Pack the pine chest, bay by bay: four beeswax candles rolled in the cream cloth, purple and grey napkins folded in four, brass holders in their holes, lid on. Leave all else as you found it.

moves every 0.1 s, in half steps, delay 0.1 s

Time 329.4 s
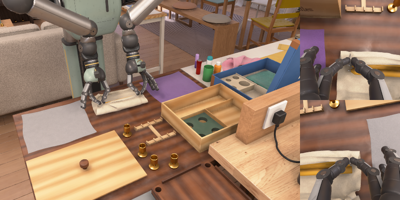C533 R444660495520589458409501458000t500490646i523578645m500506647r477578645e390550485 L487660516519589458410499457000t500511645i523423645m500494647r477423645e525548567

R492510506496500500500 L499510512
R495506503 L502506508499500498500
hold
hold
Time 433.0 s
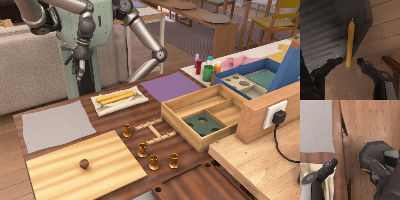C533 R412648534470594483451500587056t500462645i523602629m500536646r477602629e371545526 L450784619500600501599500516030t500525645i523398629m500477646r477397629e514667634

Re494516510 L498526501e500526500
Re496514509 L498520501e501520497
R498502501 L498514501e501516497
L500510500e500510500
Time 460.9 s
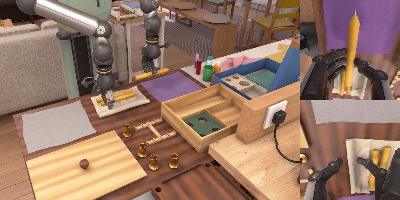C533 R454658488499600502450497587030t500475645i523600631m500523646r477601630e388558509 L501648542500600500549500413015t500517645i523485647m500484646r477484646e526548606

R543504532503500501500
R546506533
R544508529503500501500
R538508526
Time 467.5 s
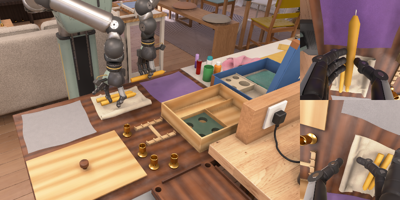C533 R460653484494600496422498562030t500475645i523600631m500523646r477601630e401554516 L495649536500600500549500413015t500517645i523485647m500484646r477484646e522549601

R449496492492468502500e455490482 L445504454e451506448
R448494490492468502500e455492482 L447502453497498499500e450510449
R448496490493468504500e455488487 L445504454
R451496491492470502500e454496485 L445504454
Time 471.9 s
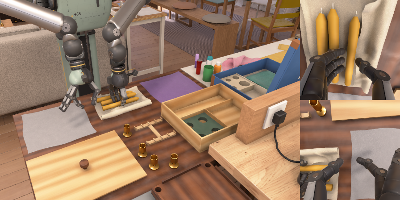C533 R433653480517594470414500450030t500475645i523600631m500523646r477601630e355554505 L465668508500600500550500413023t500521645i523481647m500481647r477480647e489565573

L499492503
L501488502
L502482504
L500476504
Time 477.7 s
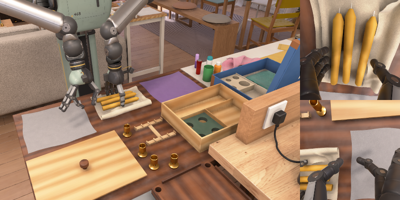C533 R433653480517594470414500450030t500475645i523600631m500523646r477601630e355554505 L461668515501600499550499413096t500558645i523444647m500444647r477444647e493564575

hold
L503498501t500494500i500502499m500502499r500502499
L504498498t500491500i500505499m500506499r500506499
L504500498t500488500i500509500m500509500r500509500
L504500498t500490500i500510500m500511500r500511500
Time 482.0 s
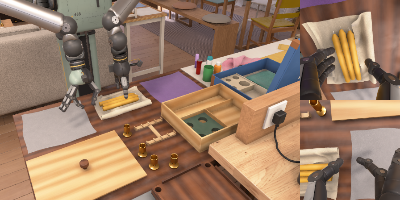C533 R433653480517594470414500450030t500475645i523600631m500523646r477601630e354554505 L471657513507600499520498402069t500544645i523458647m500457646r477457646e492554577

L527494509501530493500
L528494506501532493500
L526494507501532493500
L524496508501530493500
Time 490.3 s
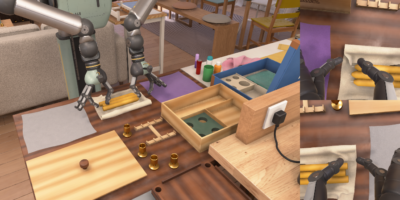C533 R446658488517594470413500450028t500476645i523600631m500522646r477601630e369557505 L492662516517594470413500450033t500526645i523398629m500476646r477399631e513552590

R509512509 L499504503
R506514508 L499504503
R505514506 L499504503
R505512506 L499502503
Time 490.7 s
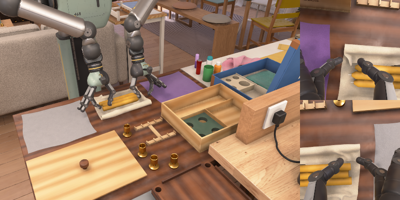C533 R449662490517594470413500450028t500476645i523600631m500522646r477601630e372559505 L492663516517594470413500450033t500526645i523398629m500476646r477399631e513553590

R505510504 L499502503
R505508504 L499502503
R503506505
R500504504 L499500503e504512500
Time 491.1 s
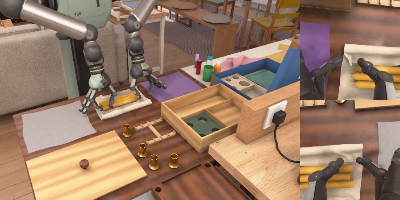C533 R450664490517594470413500450028t500476645i523600631m500522646r477601630e374560505 L492664516517594470413500450033t500526645i523398629m500476646r477399631e513554589

Le507516501
Le507516501
R501498502
hold
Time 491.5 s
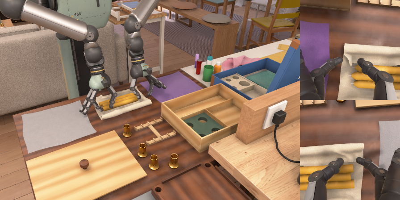C533 R450665491517594470414500450028t500476645i523600631m500522646r477601630e374561505 L492665516517594470413500450033t500526645i523398629m500476646r477399631e514556590

hold
R499498503
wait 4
R499498503501500502500 L498500501503500501500
R498500501504500503500
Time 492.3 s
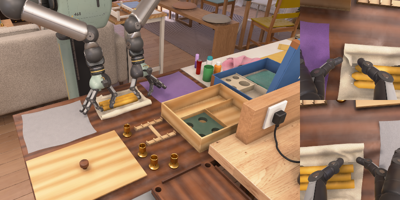C533 R450665491517594470414500450028t500476645i523600631m500522646r477601630e374561505 L492665516517594470413500450033t500526645i523398629m500476646r477399631e514556590

R500504500506500504500 L501504502506500504500
R502508499510500506500 L501508502510500506500
R502510499515500508500 L500510500513500509500
R501512497516500510500 L500512500516500510500
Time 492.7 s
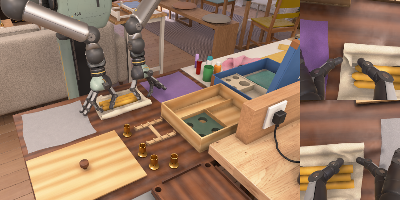C533 R450667491513596476414500450028t500476645i523600631m500522646r477601630e376561505 L492666516514596476413500450033t500526645i523398629m500476646r477399631e513557589

R500512496515500508500 L500512500516500510500
R499508498513500507500 L500510500513500507500
R500504500507500505500 L500504500508500503500
R501500502504500503500 L499500503504500503500
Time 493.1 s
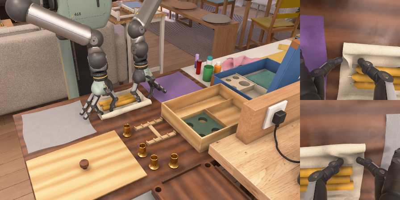C533 R450669490507599487414500450028t500476645i523600631m500522646r477601630e379563505 L492669516508599487414500450033t500526645i523398629m500476646r477399631e511560586

hold
R499498503 L501498502500500500500
hold
hold
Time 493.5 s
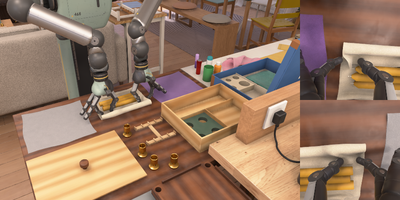C533 R450669490507599488414500450028t500476645i523600631m500522646r477601630e380564505 L492669516507599488413500450033t500526645i523398629m500476646r477399631e510561586

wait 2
R502498504t500504500i500503498m500497500 L499498503t500497500m500503500
R505498504t500505500m500496500 L496498502t500495500m500504500
R505498504t500505500m500496500
R505498504t500505500m500496500 L496500502t500496500m500504500
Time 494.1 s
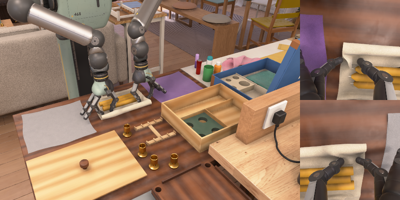C533 R451669490507599488413500450024t500478645i523601630m500520646r477601630e380564506 L492669516507599488414500450030t500525645i523398629m500477646r477399631e510561585

R505498506t500505500m500496500 L496500500t500496500m500504500
R505498506t500505500m500496500 Lt500496500m500504500
R505498504t500505500m500496500 L498498501t500496500m500504500
R503498505t500505500m500496500 L496498502t500496500m500504500
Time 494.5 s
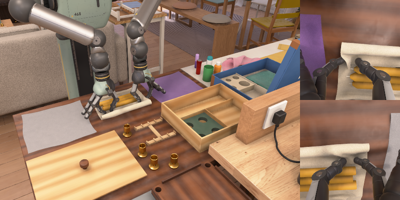C533 R452669491507599488414500450014t500484645i523603629m500515646r477601630e382564506 L491669515507599488414500450021t500520645i523398629m500482646r477399631e509561585

R503498505t500505500m500496500 L496498500t500496500m500504500
R505498504t500505500m500496500 Lt500496500m500504500
Rt500505500m500496500 L498498501t500496500m500504500
Rt500505500m500495500 Lt500496500m500504500
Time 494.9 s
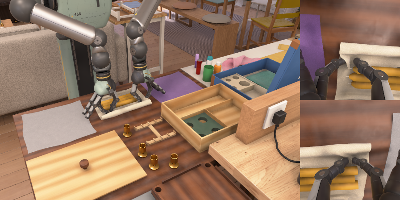C533 R453669491507599488414500450005t500489645i523603629m500511646r477601630e382564506 L491669515507599488414500450012t500516645i523398629m500486646r477399631e509561585

Rt500505500m500495500 Lt500496500m500504500
Rt500505500m500495500 Lt500496500m500504500r500498498
Rt500506500m500495500 Lt500496500m500504500
R499496503m500494499 L499496503t500496500m500504500
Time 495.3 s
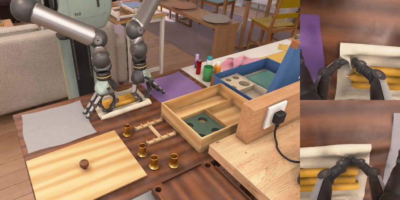C533 R453669491507599488413500450000t500493645i523603629m500507647r477601630e383564506 L491669515507599488414500450003t500512645i523398629m500491646r477399631e509561585

R498492501m500493499 L501492502t500496500m500505500
R498488501t500507496i500499501m500489495r500500499 L503486501t500495500m500505500
R497484499t500513494i500494505m500481491r500497502 L503482501t500495500m500506500
R497482499t500517491m500475486r500494505 L503482501t500494499m500507499
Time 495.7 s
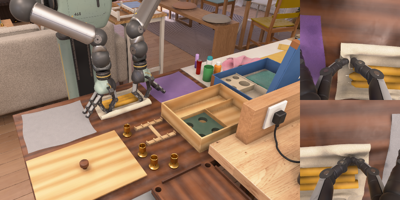C533 R453668491507599488414500450000t500494647i523603629m500508649r477601631e382563506 L491668515507599488414500450000t500509645i523398629m500493648r477400632e509560585

R497482499i500494505m500476487r500494505 L503484501t500495498m500508497
R500486500i500494505r500495503 L503486501t500489495i500504503m500516492r500500499
R500492500i500494505r500496503 L501490502t500484493i500506505m500523488r500503503
Rt500499499i500494504m500497498r500501499 L501494502t500483492i500506505m500524487r500506505
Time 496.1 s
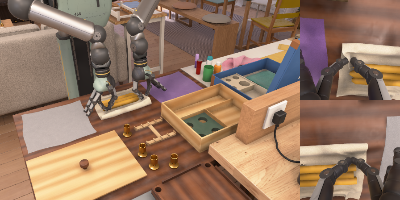C533 R452665491507599488413500450000t500496646i523596635m500507648r477592638e381561506 L491665514507599488413500450000t500509646i523398630m500493648r477400632e509558586

R499496503t500498499i500502499 Li500506505r500506505
Rt500498499i500506495m500497498r500508494 Li500506505r500506504
Rt500500499i500508494m500496498r500509493 Li500507505r500505504
Rt500503498i500504496m500493497 Li500507504r500504503
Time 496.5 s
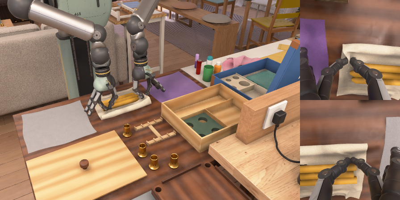C533 R453664491507599488413500450000t500493646i523594636m500508648r477591638e381561506 L492664514507599488414500450000t500508646i523405636m500493648r477408638e509558586

Rt500504498i500499500m500493497r500504497 Li500504503r500505503
Ri500498501 Li500505503r500503502
Rt500498499i500501500m500499498 Li500506503r500501500
R498500501t500489500i500504497m500509499r500502498 Li500502501r500501501
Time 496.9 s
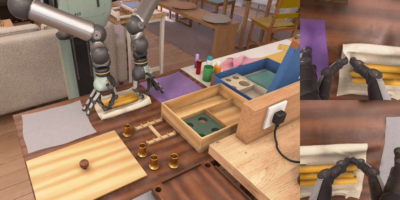C533 R452664491507599488413500450000t500493645i523596634m500507647r477599632e381561506 L492664514507599488414500450000t500508646i523411640m500493648r477413641e509558586

Rt500483500i500505496m500516500r500503497 Li500502501r500502501
Ri500503497 Li500504502r500503502
Ri500503498r500503498 Li500504502r500500499
Rm500504500 Lr500501500
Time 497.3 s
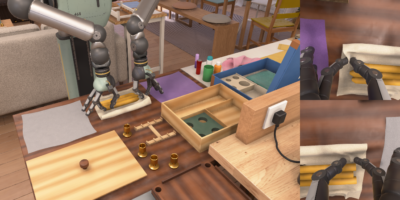C533 R452665491507599488413500450020t500481645i523599633m500519647r477601630e381561506 L492664514507599488414500450000t500508646i523416643m500493648r477415642e509558586

Ri500504496 Li500502501
Li500502501r500504502
R498498501i500502498r500501499 Lr500505502
R496500502
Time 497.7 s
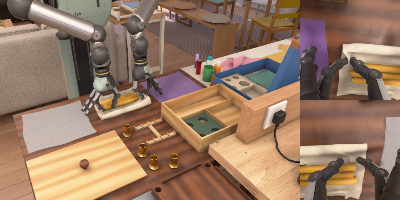C533 R452665491507599488413500450029t500476645i523602630m500522647r477601630e381561506 L492664514507599488414500450000t500508646i523420644m500493648r477416642e509558586

R494500501m500499500r500502498 Li500501500r500504502
R493502499 Lr500503501
R493504499 Li500501500
R493506499t500501500 Li500501500
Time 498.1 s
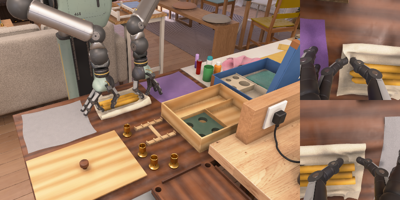C533 R451665490507599488413500450029t500476645i523603629m500522647r477601631e380561506 L492664514507599488414500450000t500508646i523421645m500493648r477421644e509558586

R496508500
R498508501
R499508503
R499508503
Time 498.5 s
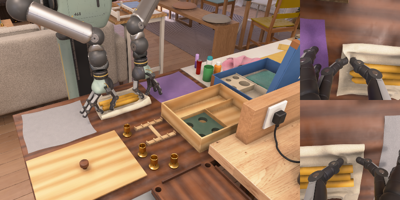C533 R450667490507599488413500450028t500476645i523603629m500522647r477601631e380563506 L492664514507599488414500450000t500508646i523422645m500493648r477423645e509558586

R499508503
R499508503
R499506503
R501502502
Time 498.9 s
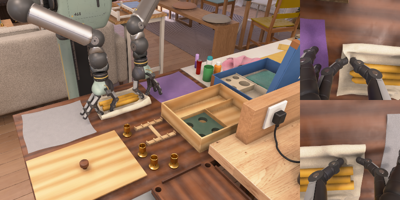C533 R450669490507599488414500450027t500477645i523603629m500522647r477601631e380564505 L492664514507599488414500450000t500508646i523422645m500493648r477423645e509558586

R501502502m500501500
hold
R499502503
hold
Rt500499500
hold
Rt500501500m500499500r500502498
R502502504t500505500m500496500
R505502504e511496504
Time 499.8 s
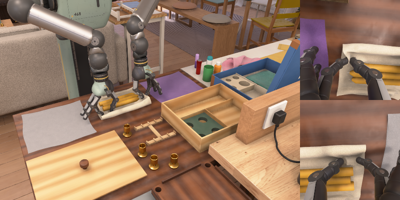C533 R450670490507599488413500450027t500477645i523603629m500522646r477601631e380564505 L492664514507599488414500450000t500508646i523422645m500493648r477423645e509558586

R505502506m500496500e511496504
Rt500505500m500496500e510504502
R503502505t500504500m500496500
R503502505t500504500m500496500
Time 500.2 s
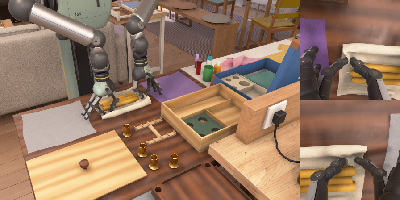C533 R452670490507599488414500450018t500482645i523603629m500518646r477600631e382563506 L492664514507599488414500450000t500508646i523422645m500493648r477423645e509558586

R505502504t500504500m500496500
R505502504t500504500m500496500
R505502506t500504501m500496501
Rt500504501m500496501
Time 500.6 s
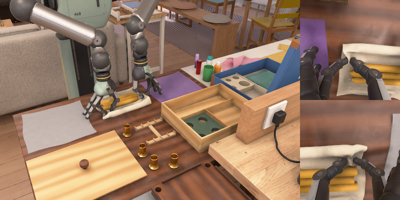C533 R453670491507599488414500450010t500486644i523603629m500514646r477600631e383564506 L492664514507599488414500450000t500508646i523422645m500493648r477423645e509558586

R503502505t500504500m500496500
R500502504t500505500m500495500
Rt500505500m500494500
Rt500505500
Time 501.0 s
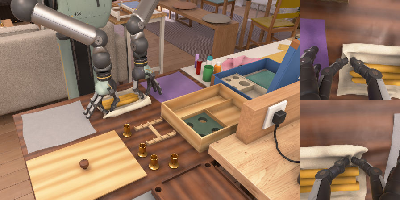C533 R453670491507599488413500450003t500490645i523603629m500510647r477600631e383564506 L492664514507599488414500450000t500508646i523422645m500493648r477423645e509558586

R499502503t500505500m500497500
R499500503t500507499m500499499
R498496501t500505498i500499501m500492497r500502498
R498492501t500510495i500495504m500484493r500499500
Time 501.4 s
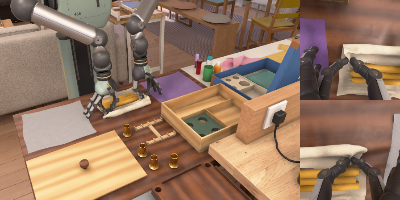C533 R453669491507599488413500450000t500492646i523603629m500509648r477600631e383563506 L492664514507599488414500450000t500508646i523422645m500493648r477423645e509558586

R498484501t500513493i500494505m500477489r500496503
R498480501t500514492i500494505m500477488r500494505
R498482501i500494505r500495504
R498486501i500494505r500496502
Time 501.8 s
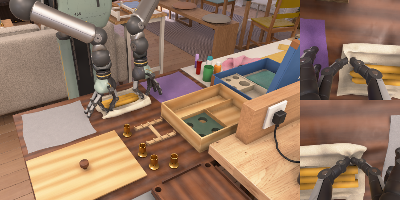C533 R453667491507599488414500450000t500492646i523598632m500509647r477595636e382562506 L492664514507599488414500450000t500508646i523422645m500493648r477423645e509558586

R498490501i500493505r500497502
R498494501i500493504m500478489
R498496501i500493504r500495503
Ri500493504r500496503
